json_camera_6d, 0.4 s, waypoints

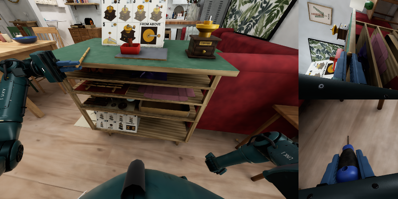R 470 432 687, 60 38 70, 43 58 -69, 33. L -291 -136 400, 99 -11 12, 1 76 65, 9. Base. Head -6 40. Camera 1008, 0 -77 -64
{"right": {"position": [0.470, 0.432, 0.687], "rotation": [0.671, -0.717, -0.186, 0.434, 0.584, -0.685], "gripper": 0.033}, "left": {"position": [-0.291, -0.136, 0.400], "rotation": [0.161, 0.639, -0.752, 0.007, 0.761, 0.648], "gripper": 0.009}, "base": [0.000, 0.000, 0.000], "head": [-0.107, 0.700]}

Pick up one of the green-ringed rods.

{"right": {"position": [0.470, 0.431, 0.686], "rotation": [0.671, -0.718, -0.187, 0.434, 0.584, -0.685], "gripper": 0.000}, "left": {"position": [-0.291, -0.136, 0.400], "rotation": [0.162, 0.639, -0.752, 0.007, 0.761, 0.649], "gripper": 0.019}, "base": [0.000, 0.000, 0.000], "head": [-0.110, 0.699]}
